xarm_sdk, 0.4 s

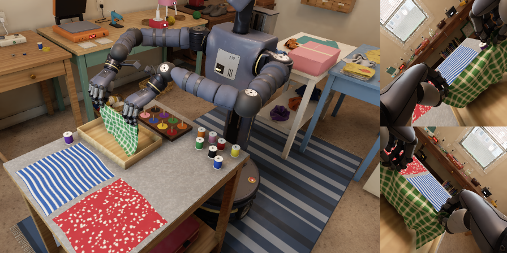R 647 -202 931, 23 6 -97, 91 34 24, 0, tips 16 44 122, 21 58 125, 4 55 124, -13 53 122, -27 54 109. L 630 -30 933, 24 1 -97, -96 16 -23, 0, tips 16 -46 121, 21 -58 125, 4 -56 124, -13 -53 122, -28 -55 109. Base. Camera 1101 669 1525, -61 -53 -59, -69 72 7
right.set_servo_cartesian([646.6, -201.9, 931.0, 166.4, 1.3, 109.9])
right.set_gripper_position(0)
right.move_thumb(16.1, 44.0, 122.0)
right.move_index(21.0, 57.8, 124.7)
right.move_middle(4.3, 54.7, 124.1)
right.move_ring(-12.8, 52.8, 121.6)
right.move_little(-27.1, 54.4, 109.4)
left.set_servo_cartesian([630.2, -30.5, 932.8, -166.5, 2.7, -98.7])
left.set_gripper_position(0)
left.move_thumb(15.8, -46.1, 121.3)
left.move_index(21.1, -57.7, 124.6)
left.move_middle(4.1, -55.5, 123.8)
left.move_ring(-12.7, -53.4, 121.6)
left.move_little(-28.0, -55.5, 109.4)
base.move(0.0, 0.0, 0.0)

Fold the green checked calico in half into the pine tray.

right.set_servo_cartesian([670.1, -205.0, 954.8, 166.6, 1.3, 117.1])
right.move_thumb(17.5, 58.3, 115.8)
right.move_index(19.8, 46.5, 120.6)
right.move_middle(4.5, 51.2, 122.4)
right.move_little(-27.2, 54.3, 109.4)
left.set_servo_cartesian([654.6, -32.2, 957.4, -166.4, 2.7, -98.7])
left.move_thumb(17.1, -59.1, 115.3)
left.move_index(20.3, -46.8, 120.5)
left.move_middle(4.4, -52.7, 122.5)
left.move_ring(-12.7, -53.8, 121.6)
left.move_little(-27.9, -56.3, 109.4)
